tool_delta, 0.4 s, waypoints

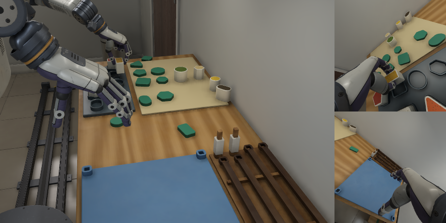R -136 309 500, 0 100 0, 98 0 22, 96, tips 15 -12 123, 21 106 124, 4 106 125, -13 107 122, -28 104 102. L -193 496 1224, 0 100 1, -98 1 -22, 24, tips 15 -29 124, 23 -67 125, 6 -67 125, -10 -43 56, -22 -41 51. Base. Camera 582, 0 51 86, 100 1 0

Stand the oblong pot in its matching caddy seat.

R500500500500500500500 L482520510499500501485t505461482i498521493m499520491r500500500l501501501 B500500500
